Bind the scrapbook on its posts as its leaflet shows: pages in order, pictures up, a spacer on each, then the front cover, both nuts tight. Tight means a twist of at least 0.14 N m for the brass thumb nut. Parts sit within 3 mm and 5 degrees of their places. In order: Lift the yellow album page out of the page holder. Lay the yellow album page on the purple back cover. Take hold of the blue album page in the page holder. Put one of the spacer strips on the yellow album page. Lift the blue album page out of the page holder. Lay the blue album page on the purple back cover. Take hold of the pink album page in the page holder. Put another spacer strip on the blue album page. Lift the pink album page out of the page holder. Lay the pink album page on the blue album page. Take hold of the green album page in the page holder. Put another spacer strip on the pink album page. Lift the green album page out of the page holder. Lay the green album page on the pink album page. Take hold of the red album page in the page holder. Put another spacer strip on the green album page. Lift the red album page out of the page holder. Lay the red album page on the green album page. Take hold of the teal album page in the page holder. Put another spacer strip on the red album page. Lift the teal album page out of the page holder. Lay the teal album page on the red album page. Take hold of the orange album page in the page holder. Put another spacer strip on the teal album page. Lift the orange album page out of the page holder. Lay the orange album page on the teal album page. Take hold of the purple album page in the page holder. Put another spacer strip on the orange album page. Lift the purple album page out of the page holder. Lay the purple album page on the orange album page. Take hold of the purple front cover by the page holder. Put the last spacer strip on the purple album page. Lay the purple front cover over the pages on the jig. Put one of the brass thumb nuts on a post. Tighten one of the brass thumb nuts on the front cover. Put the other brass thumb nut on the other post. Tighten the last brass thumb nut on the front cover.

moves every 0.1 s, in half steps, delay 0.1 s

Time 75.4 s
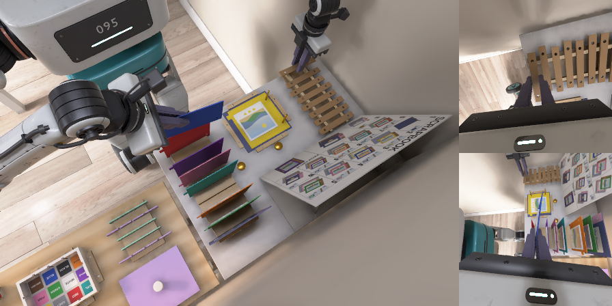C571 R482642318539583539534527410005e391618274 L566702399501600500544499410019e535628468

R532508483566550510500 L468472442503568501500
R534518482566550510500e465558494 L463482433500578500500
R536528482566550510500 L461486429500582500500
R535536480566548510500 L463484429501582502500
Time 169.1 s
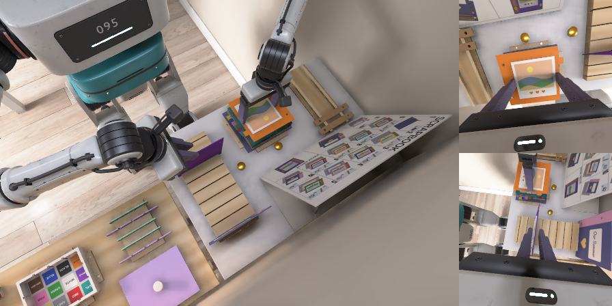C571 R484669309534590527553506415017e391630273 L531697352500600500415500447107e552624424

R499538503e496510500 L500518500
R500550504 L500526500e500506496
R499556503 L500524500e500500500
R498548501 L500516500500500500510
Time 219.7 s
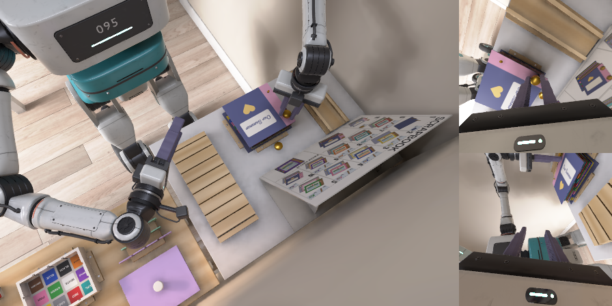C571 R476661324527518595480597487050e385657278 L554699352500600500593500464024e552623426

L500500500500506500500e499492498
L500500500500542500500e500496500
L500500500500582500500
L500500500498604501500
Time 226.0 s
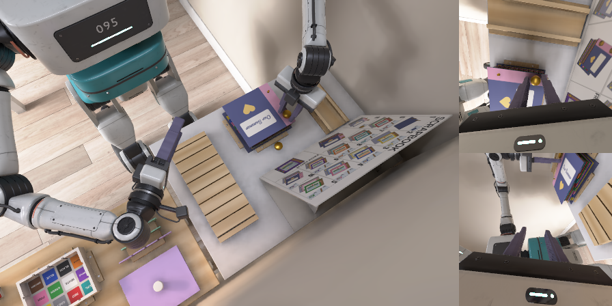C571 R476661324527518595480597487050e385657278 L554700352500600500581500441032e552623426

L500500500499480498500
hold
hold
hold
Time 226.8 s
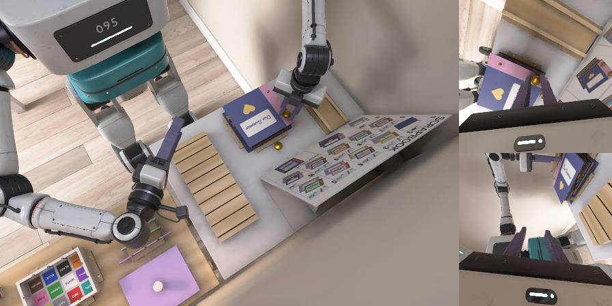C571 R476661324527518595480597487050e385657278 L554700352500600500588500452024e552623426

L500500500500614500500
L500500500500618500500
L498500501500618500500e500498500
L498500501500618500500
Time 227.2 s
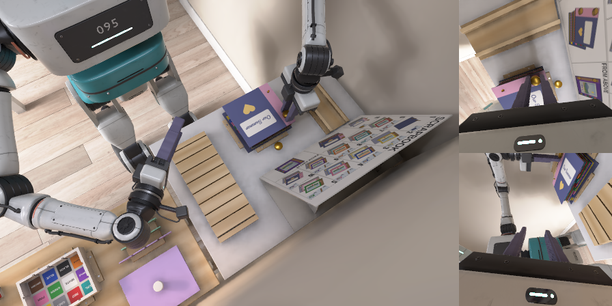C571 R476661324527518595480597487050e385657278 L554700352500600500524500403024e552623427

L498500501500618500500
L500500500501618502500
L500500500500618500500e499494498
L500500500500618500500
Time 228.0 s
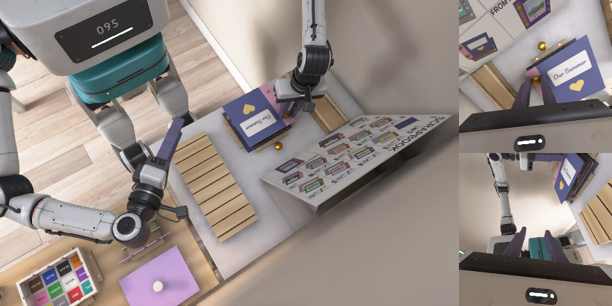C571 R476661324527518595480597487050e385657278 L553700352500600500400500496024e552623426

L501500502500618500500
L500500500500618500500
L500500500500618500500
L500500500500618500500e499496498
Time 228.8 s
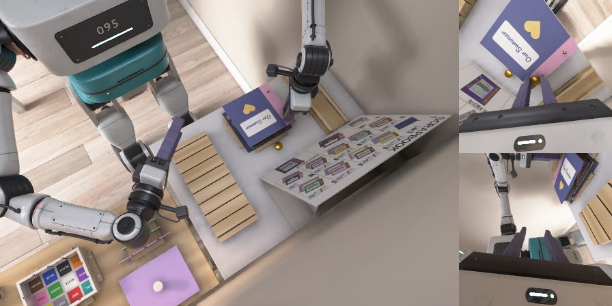C571 R476661324527518595480597487050e385657278 L553700352500600500517500598024e552624426

L500500500500616500500
L499500498500610500500
L499500498500598500510
L500500500500560500508
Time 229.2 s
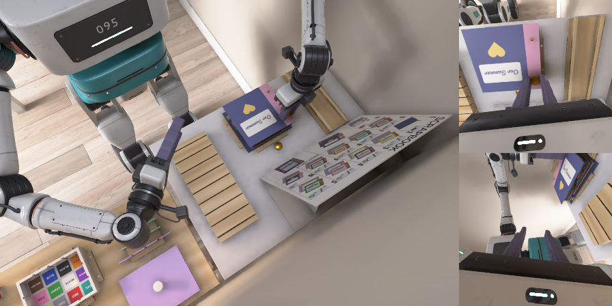C571 R476661324527518595480597487050e385657278 L554700352500600500586500551024e552624427

L500500500
hold
L500500500500500500500
hold
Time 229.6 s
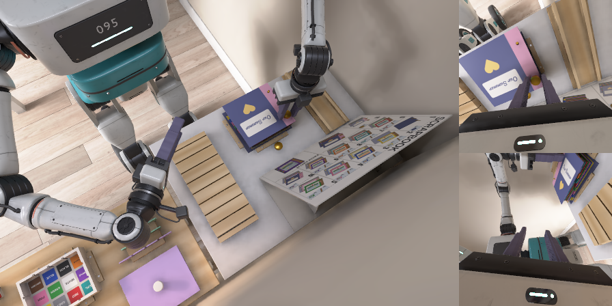C571 R476661324527518595480597487050e385657278 L554700352500600500596500526032e552624427

hold
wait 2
L500500500500464500500e499490498
L500500500500426500500
L500500500500402500500
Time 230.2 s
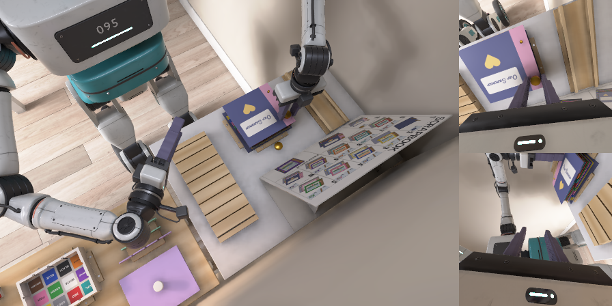C571 R476661324527518595480597487050e385657278 L554700352500600500590500544032e552623427

L500500500500388500500
L500500500500382500500
L500500500500382500500e500496500
L500500500500382500500
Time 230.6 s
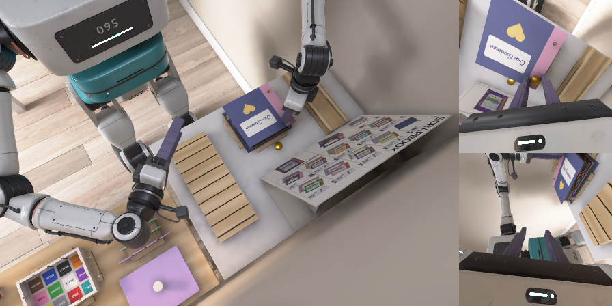C571 R476661324527518595480597487050e385657278 L554700352500600500528500596032e552624426

L500500500500382500500
L500502500500382500500e500500500
L500500500500382500500
L500498500500382500500
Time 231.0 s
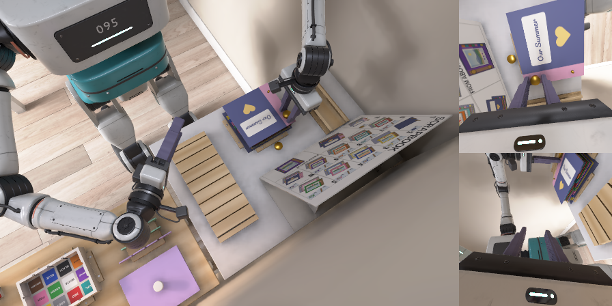C571 R476661323527518595480597487050e385657278 L554700352500600500443500582032e552624427

L500500500500382500500e500498500
L500502500500382500500
L498500501500384500500
L498500501500384500500e499496498
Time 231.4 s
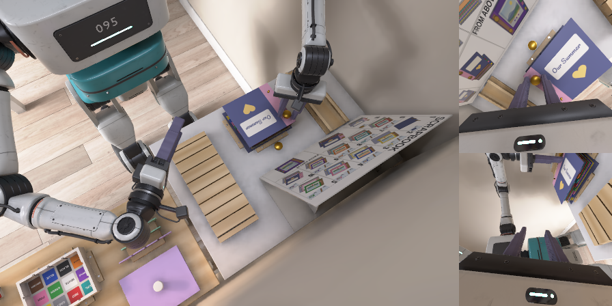C571 R476661324527518595480597487050e385656278 L554700352500600500400500507032e552623427

L500500500500384500500
L499498498500394500500
L500500500501412502480
L500502500500450500500
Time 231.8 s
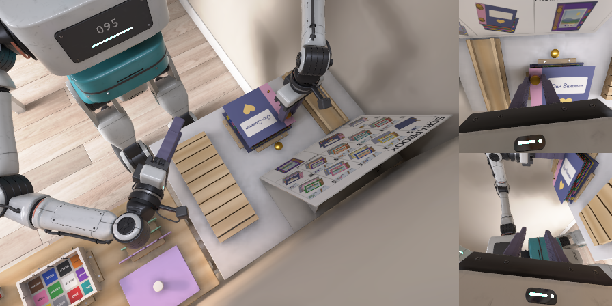C571 R476661324527518595480597487050e385657278 L553700352500600500427500432032e552623426

L500500500500482500500
hold
hold
hold
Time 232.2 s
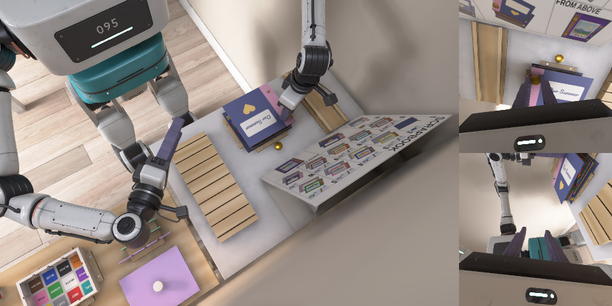C571 R476661324527518595480597487050e385657278 L553700352500600500438500422024e552624426

L500500500500506500500
L500500500500530500500e500494500
L500500500500556500500
L500500500500582500500
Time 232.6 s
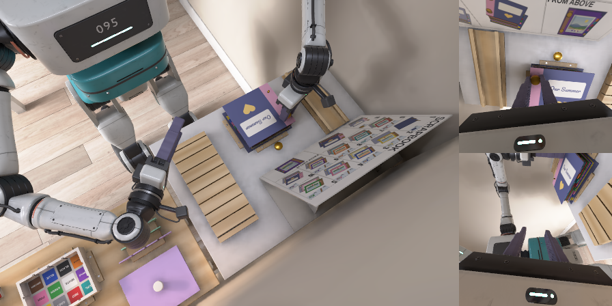C571 R476661323527518595480597487050e385657278 L553700352500600500426500432024e552623426

L500500500500602500500
L500500500500610500500e499496498
L500500500500612500500
L500500500500612500500
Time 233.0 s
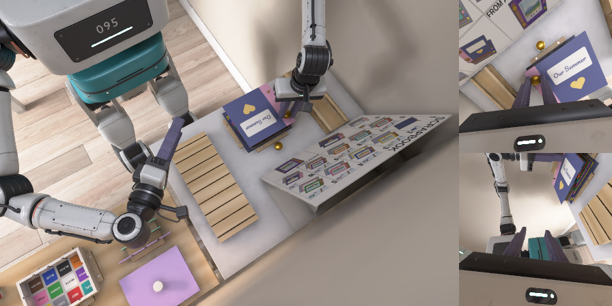C571 R476662324527518595480597487050e385657278 L554700352500600500400500501024e552623426

L500500500500612500500
L499500498500612500500e500498500
L497500499500612500500
L498500501500612500500
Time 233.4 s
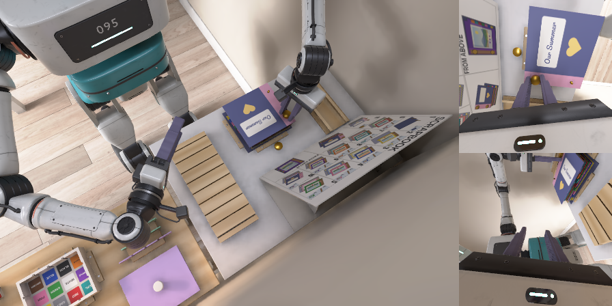C571 R476661324527518595480597487050e385657278 L554700352500600500435500576024e552623427

L498500501500612500500
L498500501500612500500e500498500
L498500501500612500500
L498500501500612500500
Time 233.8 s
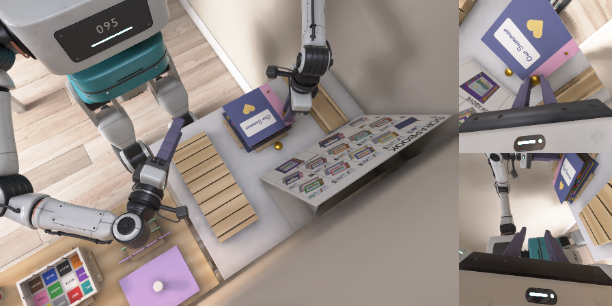C571 R476661323527518595480597487050e385657278 L554700352500600500513500599024e552624427

L501500502500610500500
L501500502500596500500e499496498
L501500502500574500500
L501500502500544500500
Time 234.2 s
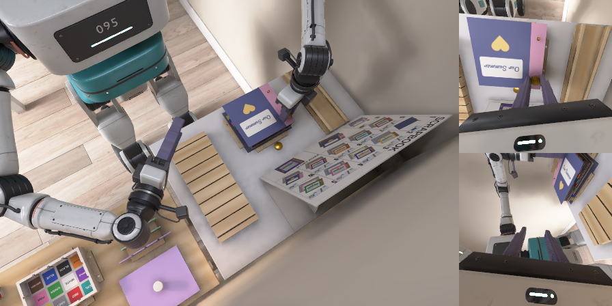C571 R476662324527518595480597487050e385657278 L553700352500600500576500565025e552624427

hold
hold
hold
L500500500502502499511
hold
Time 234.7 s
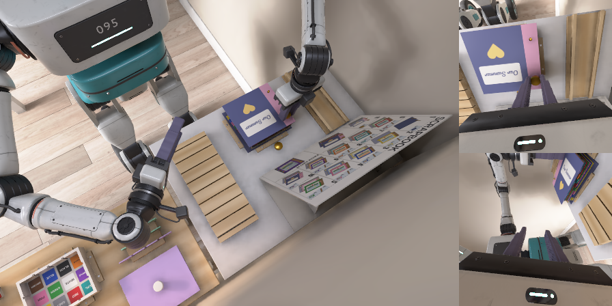C571 R476661323527518595480597487050e385657278 L553700352500600499583500555025e552624427

L500498500500502500500
hold
hold
L502500499
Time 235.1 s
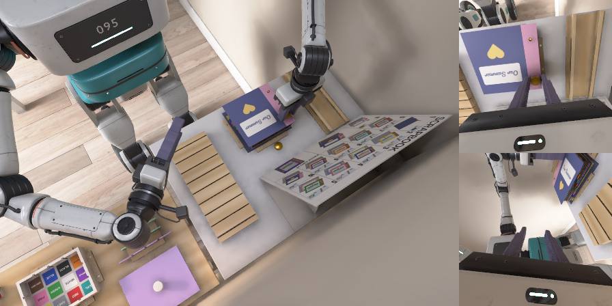C571 R476661324527518595480597487050e385657278 L553700352500600500583500555036e552624427

hold
hold
hold
L500490500
L500480500500496500500
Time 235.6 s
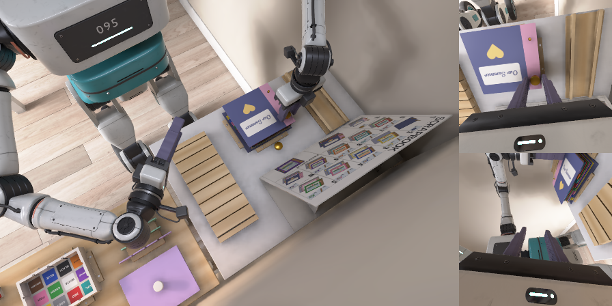C571 R476661324527518595480597487050e385657278 L554700352500600500584500555036e552624427

L499470496500486500500
L497466493500472500500
L497468488500452500500
L496474484500434500503
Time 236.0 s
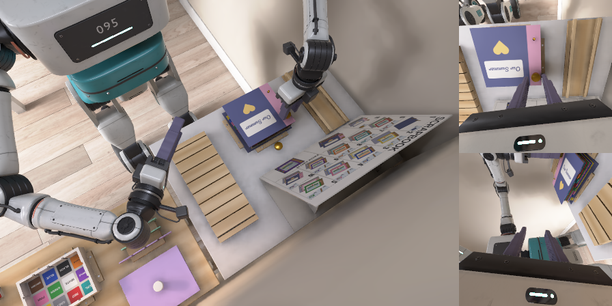C571 R476661324527518595480597487050e385657278 L553694351500600500577500564036e552622426

L496482480500420500500e500484478
L496490478500414500500
L494492479500412500500
L494496479501410502504
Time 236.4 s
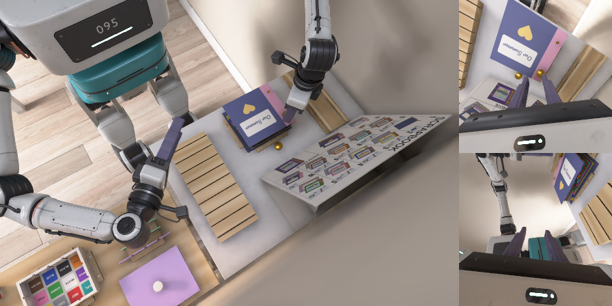C571 R476661324527518595480597487050e385657278 L553690347500600499531500595036e552619422

L496498478500410500500
L496500478500410500500e499494477
L496502478500410500500e499492475
L495502476500410500500e498490473
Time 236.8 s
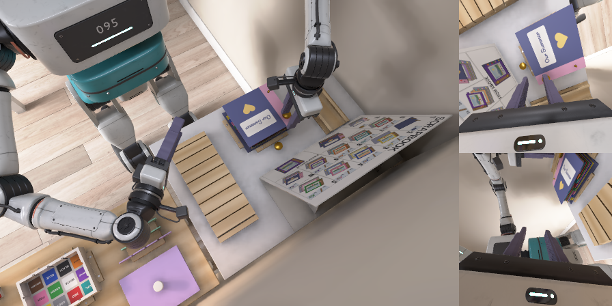C571 R476661324527518595480597487050e385657278 L551689342500600500464500593040e552619417

L494504479500410500500
L494506479500412500503
L496510478500412500500
L495512476500410500504
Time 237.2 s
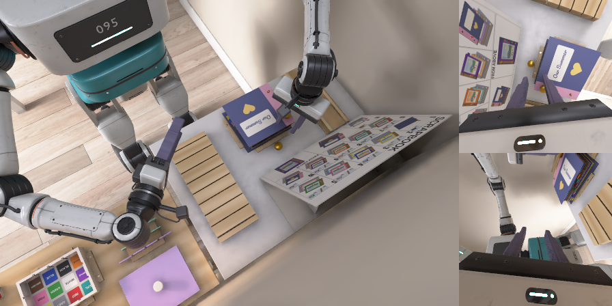C571 R476661324527518595480597487050e385657278 L550690337500600500413500550040e552618412

L494514479500412500500e497498475
L495518481500416500500e496494480
L495526483500428500500
L499536486500444500500
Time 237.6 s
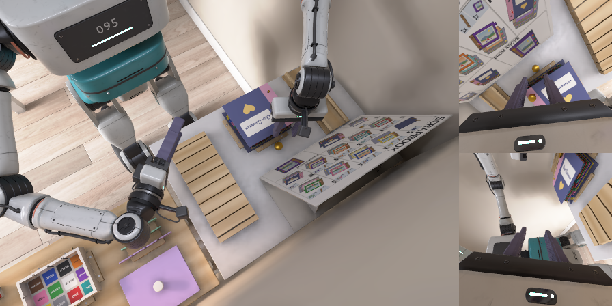C571 R476661324527518595480597487050e385657278 L549693333500600500401500487044e551618407

L499544492500466500500
L499542496500482500500
L499534498
L500522500497498499500
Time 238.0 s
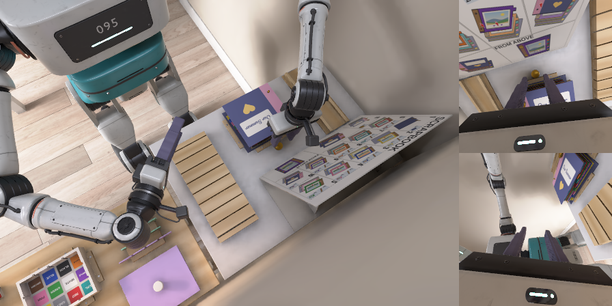C571 R476661324527518595480597487050e385657278 L548703331500600501409500457044e551622404

L500512500
hold
hold
hold
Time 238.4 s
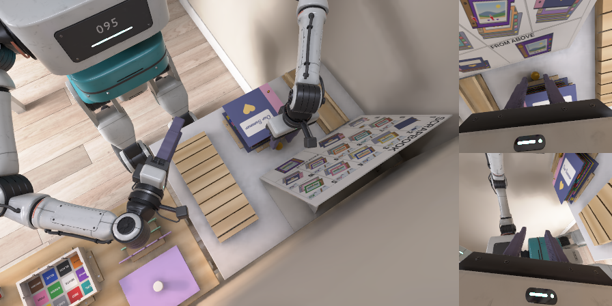C571 R476661323527518595480597487050e385657278 L548705331500600500410500457044e551623404

L500510500
L500522500
L502532499
L502534499
L500528500
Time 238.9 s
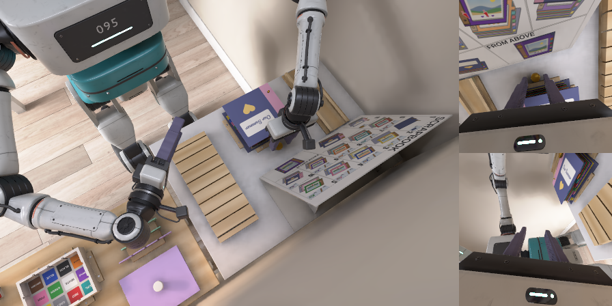C571 R476661324527518595480597487050e385657278 L549709330500600500410500457044e551624404

L497516499
L500506500
L500502500
L500502500500500500468
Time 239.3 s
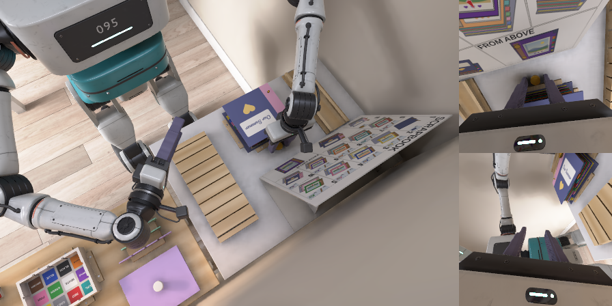C571 R476661324527518595480597487050e385657278 L549713330500600500410500457044e551626403

hold
hold
hold
hold
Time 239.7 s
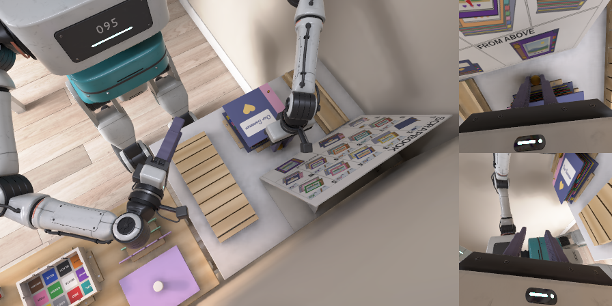C571 R476661324527518595480597487050e385657278 L549714330500600500410500457025e551626403

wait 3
L500488500
L500474500
L501452502500498500500e500476506
L500436504500494500500e500466511
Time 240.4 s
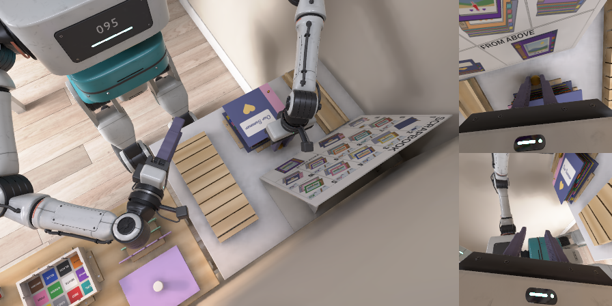C571 R476661324527518595480597487050e385657278 L549711330500600500410500457025e551625403

L497430514501480502500
L495434526501462502500
L492448540500442500500
L490462551502426499500
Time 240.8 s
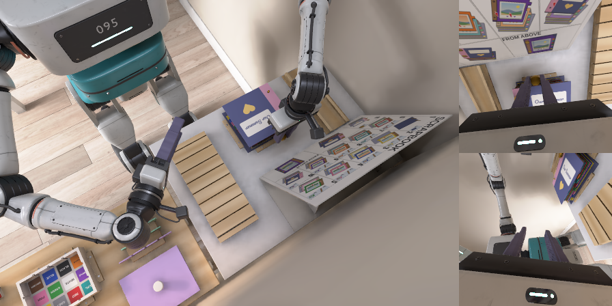C571 R476661323527518595480597487050e385657278 L548697333500600499417499444025e551619408

L490472558503416501500e502488553
L489478560501410502500e499490558
L487482561501408502500e497494559
L487486561501408502500
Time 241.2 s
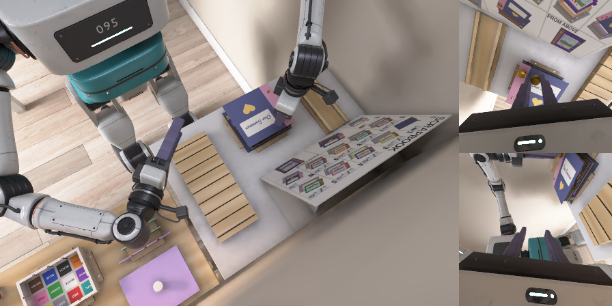C571 R476661323527518595480597487050e385657278 L546690345500600500465500406025e552616420

L488490563501408502500
L488492563501408502500
L488494563503408501500
L489498560502410499500
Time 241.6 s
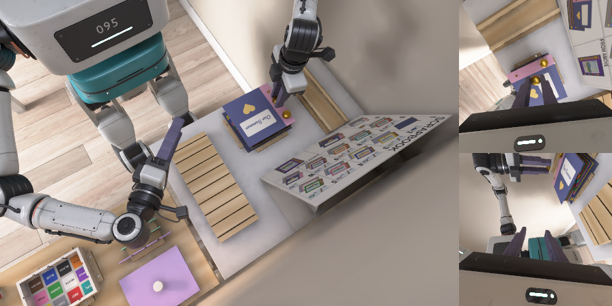C571 R476661324527518595480597487050e385657278 L543687359500600499533499406025e550618434

L491498553500418500500
L490500547501430502500
L492500533501450502500
L495500521502470499500
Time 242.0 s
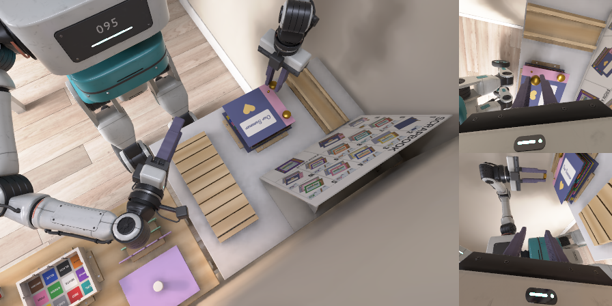C571 R476661324527518595480597487050e385657278 L541687371500600499582500442025e547622446

L499500509502486499500
hold
hold
L499514498
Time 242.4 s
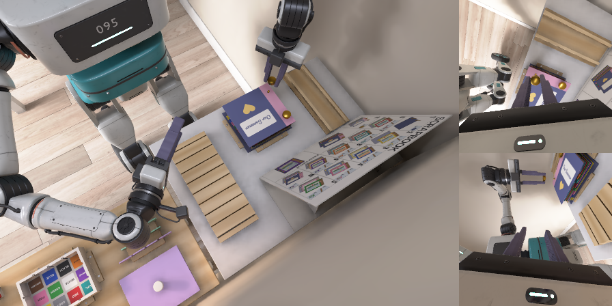C571 R476661324527518595480597487050e385657278 L541687374500600500589500454025e546623449

L499530498
L499542498
L499544498
L501536497
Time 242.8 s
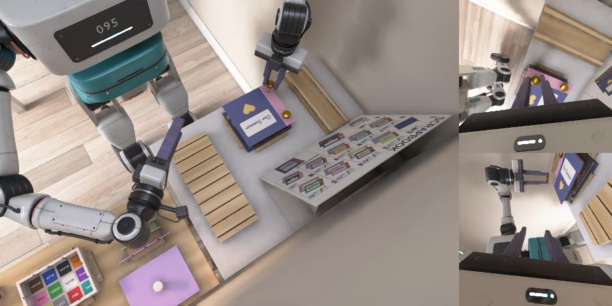C571 R476661324527518595480597487050e385657278 L540693373500600500589500454025e547624448

L501524497
L500514500e498494501
L498508501
L500504500
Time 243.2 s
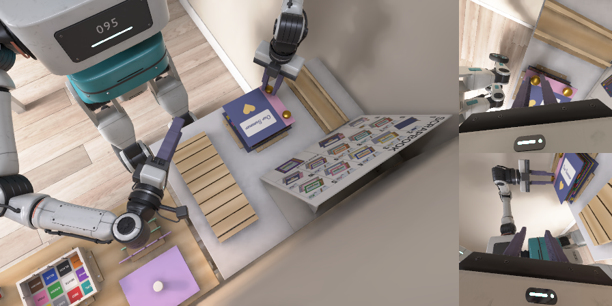C571 R476661324527518595480597487050e385657278 L540699373500600500589500454025e547624447

hold
hold
L500502500500542500500
L500502500500584500500
L500502500500606500500
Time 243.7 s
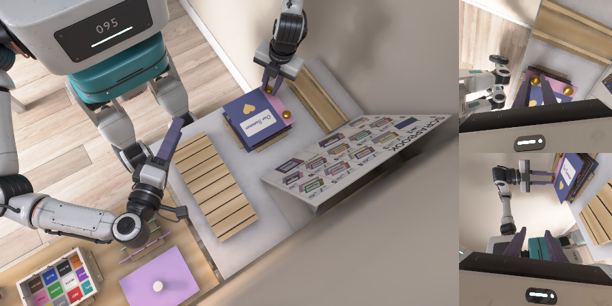C571 R476661324527518595480597487050e385657278 L540699373500600500583500444025e547624447

L500502500500614500500
L500502500500618500500
L500502500500620500500
L500502500501620502500e499494503
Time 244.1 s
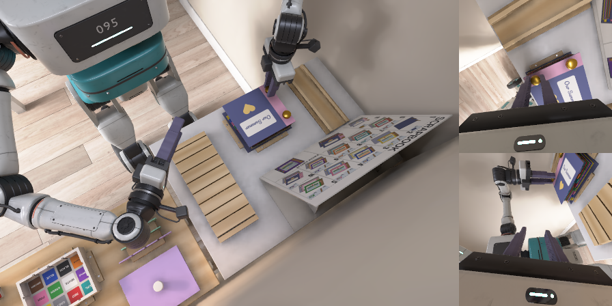C571 R476661324527518595480597487050e385657278 L540699373500600500514500401025e547624448

L500502500501620502500
L500502500500618500500
L500502500500618500500
L500502500500618500500
